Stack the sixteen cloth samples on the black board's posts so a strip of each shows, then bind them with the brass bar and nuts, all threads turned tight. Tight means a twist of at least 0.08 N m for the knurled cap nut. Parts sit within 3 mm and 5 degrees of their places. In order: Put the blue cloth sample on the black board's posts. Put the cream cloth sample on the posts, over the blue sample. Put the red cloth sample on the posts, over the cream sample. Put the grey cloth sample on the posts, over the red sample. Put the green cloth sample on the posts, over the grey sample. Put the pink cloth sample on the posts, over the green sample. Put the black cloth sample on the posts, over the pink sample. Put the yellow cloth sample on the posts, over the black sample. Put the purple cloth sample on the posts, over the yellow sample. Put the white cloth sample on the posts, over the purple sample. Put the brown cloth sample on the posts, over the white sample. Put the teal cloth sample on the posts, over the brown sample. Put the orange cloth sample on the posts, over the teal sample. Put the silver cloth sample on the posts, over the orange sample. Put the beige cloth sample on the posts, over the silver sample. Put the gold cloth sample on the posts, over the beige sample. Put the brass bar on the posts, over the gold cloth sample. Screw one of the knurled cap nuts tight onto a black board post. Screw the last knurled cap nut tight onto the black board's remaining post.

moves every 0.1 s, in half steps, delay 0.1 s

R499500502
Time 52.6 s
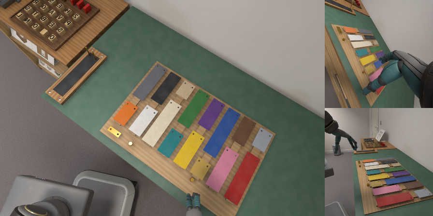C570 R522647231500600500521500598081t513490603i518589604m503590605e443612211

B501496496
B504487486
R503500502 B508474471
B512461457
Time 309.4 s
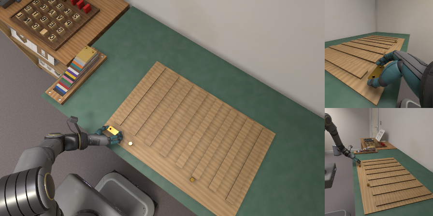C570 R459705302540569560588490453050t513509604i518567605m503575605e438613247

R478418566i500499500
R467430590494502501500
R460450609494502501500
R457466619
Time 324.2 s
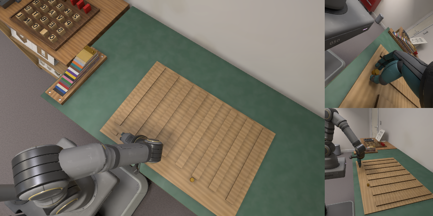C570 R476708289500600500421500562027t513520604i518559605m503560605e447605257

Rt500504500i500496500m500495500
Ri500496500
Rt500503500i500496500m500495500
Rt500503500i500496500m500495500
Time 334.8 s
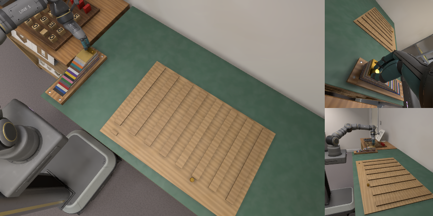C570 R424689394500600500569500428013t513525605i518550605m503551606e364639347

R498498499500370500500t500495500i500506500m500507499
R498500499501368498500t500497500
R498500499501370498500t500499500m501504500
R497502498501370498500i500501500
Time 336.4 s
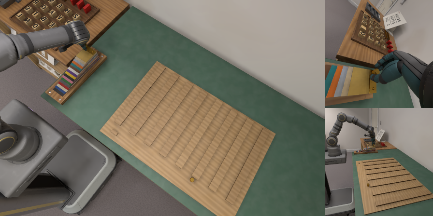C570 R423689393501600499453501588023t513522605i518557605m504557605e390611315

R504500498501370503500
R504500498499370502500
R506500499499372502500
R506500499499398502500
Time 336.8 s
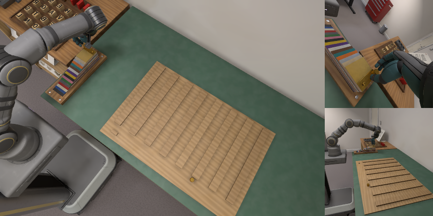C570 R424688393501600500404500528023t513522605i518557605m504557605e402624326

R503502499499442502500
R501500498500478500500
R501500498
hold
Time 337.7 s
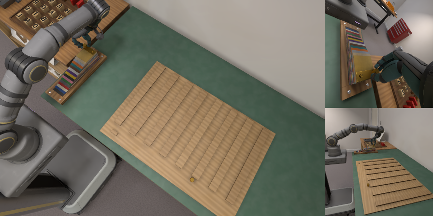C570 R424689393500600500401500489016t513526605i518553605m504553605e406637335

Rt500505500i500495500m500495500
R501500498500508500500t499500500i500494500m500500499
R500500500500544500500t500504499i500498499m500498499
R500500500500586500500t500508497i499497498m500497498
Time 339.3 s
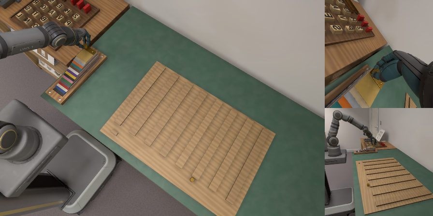C570 R423689394499600500544501590009t513530604i518550605m503552606e379606310

R503500502498600499500
R503498502498610496500
R504498500498620496500
R506496501498626496500
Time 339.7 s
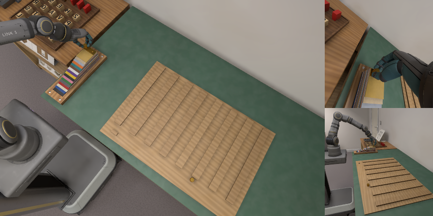C570 R424689394498600501592502539009t513529604i518550605m504551605e360612321

R507496500498628496500
R504498500498630496500
R503500499498630499500
R503500499498630499500
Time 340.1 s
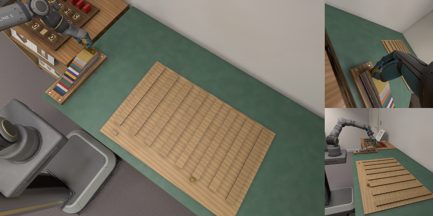C570 R424689394500600501596500471009t513529604i518550605m504552606e354624334

R504500498500628500500
R502500497497604501500
R502498497499562502500
R502498497499526502500
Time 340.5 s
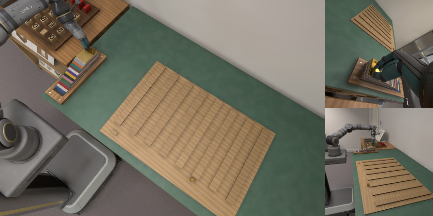C570 R424689394501600500554500416009t513529604i518550605m504551606e365640347

hold
hold
hold
R502498497500504500500t501505498i500497499m500497499
R501498498500502500500t501500500i500501500m500499500
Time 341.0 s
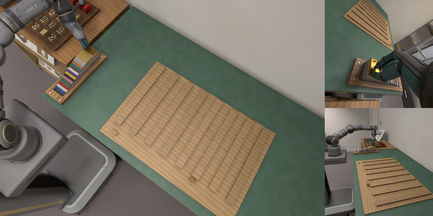C570 R424689394500600500548500413010t513529604i518550605m504551605e369642348

R503498499500466500500t500499500m500501500
R502498501500420500500t500499500i500502500m500502500
R500496500500386500500t500498500i500502500m500503500
R498498499500374500500t500498500i500503500m500503500e414414426
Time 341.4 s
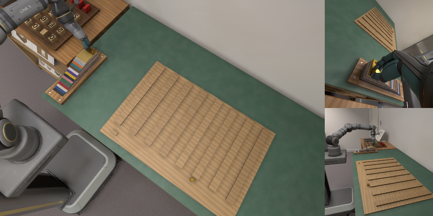C570 R425689394500600500569500428013t513527605i518551605m504553606e364639346

R497498498500370500500t500495500i500504501m500504500
R497500498501368498500t500496500
R497500498501368498500i500503500m500501500
R498502499501370498500t500499500
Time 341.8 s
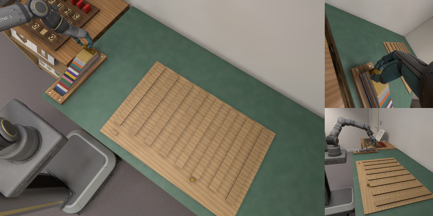C570 R424689394500600500600500508022t513522605i518555606m504557606e354619329

R498502499500374500500
R499502497500378500500
R499498497502386501500
R502494497503396499500
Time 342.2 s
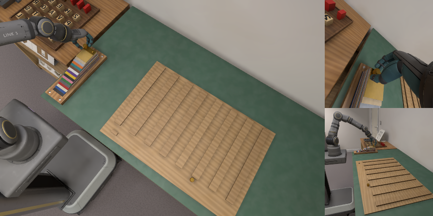C570 R423690394499600498568502573023t513522605i518556605m504557606e370607315

R504490498503404499500
R503492499503402499500
R502494501503396502500
R502496501503388502500
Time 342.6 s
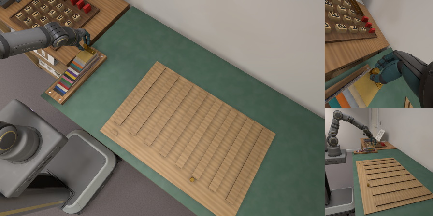C570 R423689393501600498523501597023t513522605i518556605m504557606e380606310

R502496501503380502500
R503496499502372504500
R503498499501370503500e570560562
R504498498501368503500
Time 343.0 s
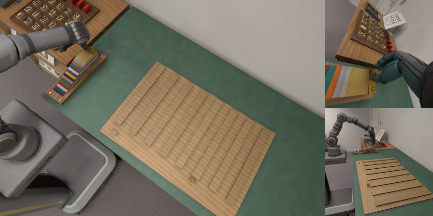C570 R423689393501600500453501588023t513522605i518556605m504557606e391611314

R504500498499370502500
R505500496499370502500
R506502499499372502500
R504502498499398502500
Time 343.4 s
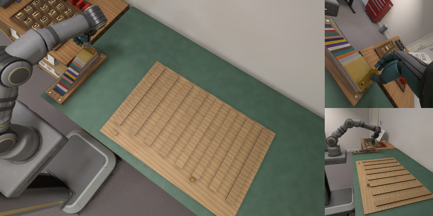C570 R424689393501600500404501528023t513522605i518556605m504557606e402624326

R503500499499440502500
hold
hold
R501500498
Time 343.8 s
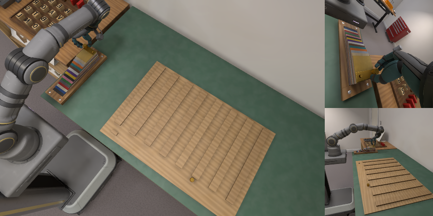C570 R424689393500600500400500492023t513522605i518556605m504557606e406637334

Rt500501500m500498500
R501500498500498500500t500506500i500496501m500494500
R501498498500492500500i500496501
R500498500500490500500t500506500i500495500m500494500
Rt500505500i500492499m500499499
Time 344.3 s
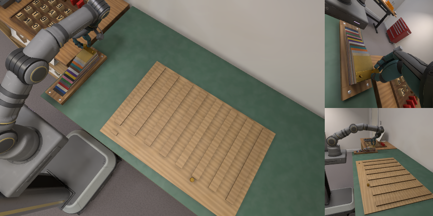C570 R424689393500600500401500490014t513526605i518553606m504552606e406637334

Rt499500500i500493499
Rt500502499i500498499m500497499
R500500500500526500500t500506498i499497499m500495499
R500500500500568500500t501510497i499496498
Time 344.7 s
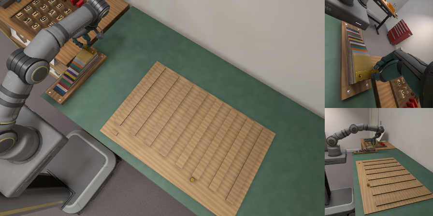C570 R424689393500600500401500488012t513527605i518550606m504551606e406638335

R498500499500606500500i499495498
R498498499500624500500e457396429
R498498499500630500500t500510497
R500498500502630501500t500511497i500495498m500496498
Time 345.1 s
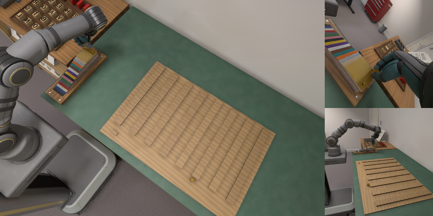C570 R424689393500600500412501547010t513528605i518549605m504550606e403624326

R500498500502630501500t500512496i500494498
R500500500500630500500t501512496
R502500501500626500500m500495498
R502500501500622500500
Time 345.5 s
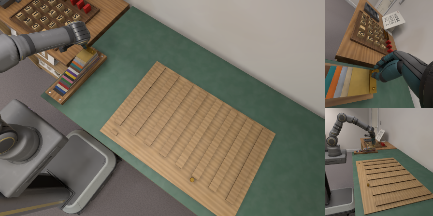C570 R423689393500600500472500596009t512529604i518549605m503551606e391611314

R502500501501614498500
R502500501501604498500
R501500503501594498500
R501500503500594500500
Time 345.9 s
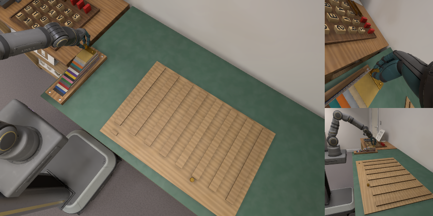C570 R423689393499600500539500592009t512529604i518550605m503551606e380606309

R502500504498598499500e413518549
R505500503498606499500
R505498503498616496500
R506496501498624496500
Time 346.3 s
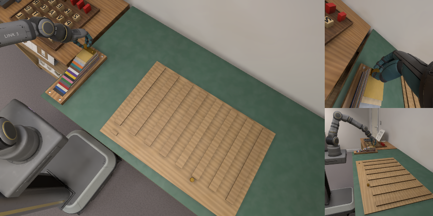C570 R423689394498600501584502554009t512529604i518550605m503551606e367608316

R506496501496628495500
R504498500498630496500
R504498500497630498500
R504500500498630499500
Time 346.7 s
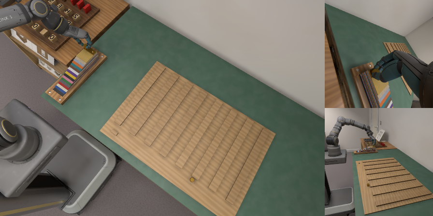C570 R424689394500600501598501479009t512529604i518550605m503550606e355621331

R503500499497628501500
R502500497497618501500
R502500497497580501500
R502498497497540501500
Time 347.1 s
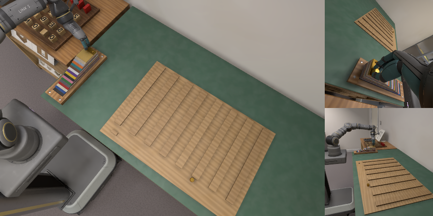C570 R425689394500600500553500415009t512529604i518550605m503551606e368640347

hold
Rt503511497i499493498
hold
hold
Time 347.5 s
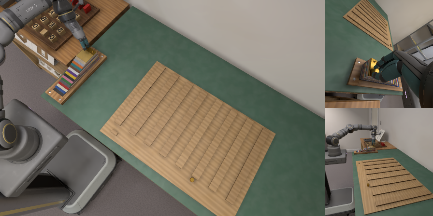C570 R425689394500600500549500413009t513529604i518549605m503550606e370641348

hold
R502498497
hold
hold
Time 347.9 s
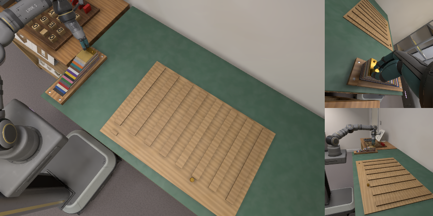C570 R425689394500600500549500413009t513528605i518549605m503550606e370641348

hold
R502498497500506500500t501505499i500497499m500498499
R502498497500504500500t500499500i500501500m500501500
R501498498502468501500
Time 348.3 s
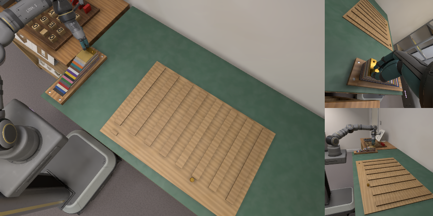C570 R425689394500600500547500412011t513527605i518549605m503550606e370641348

R500498500502420501500t500499500i500502500m500502500
R498496499500386500500t500499500i500503500m500503500
R498498499498372499500t500497500i500504500m500504500
R498498499499370497500t500495499i500505500m500505500
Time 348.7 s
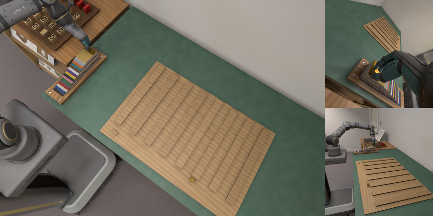C570 R425689394500600500582501442015t513525605i518552605m503553606e361633343

R498500499501368498500e477410408
R497500498500368500500t500498500m501502500
R497500498500370500500
R497502498500374500500
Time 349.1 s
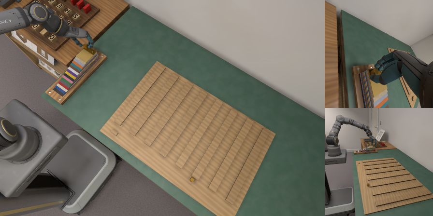C570 R424689394500600499596501527023t513521605i518556605m503557606e358614324

R499502497502378501500t500501500
R501498498502388501500
R503492499503400499500
R503492499503406499500
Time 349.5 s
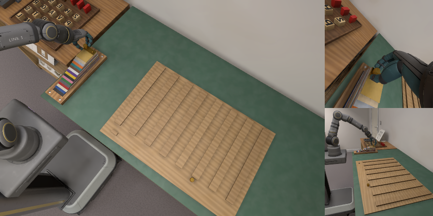C570 R423690393500600498562502578022t513522605i518556605m504557606e371607314

R501494498502404501500
R503494499503398502500
R502494501503390502500
R503496502503380502500
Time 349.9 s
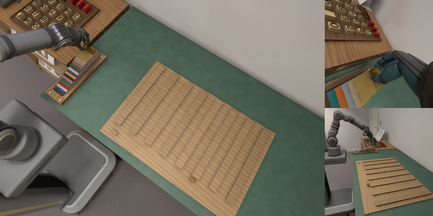C570 R423689393501600499500501600022t513522605i518556605m504557606e385607310

R503498499502374504500
R503498499501370503500
R504498498501370503500e569570567
R504498498501370503500
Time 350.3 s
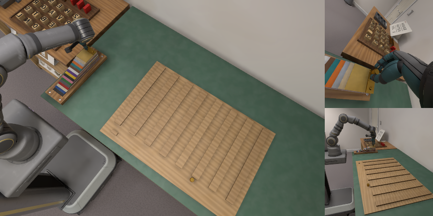C570 R424689393502600500438501578022t513522605i518556605m504557606e395613316

R504500498498370503500
R504500498499370502500
R504502498499394502500
R504502498499436502500
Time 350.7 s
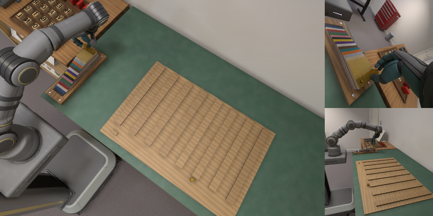C570 R424688393501600501401501511022t513522605i518556605m504557606e405628328

R501502498
hold
hold
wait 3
R500500500
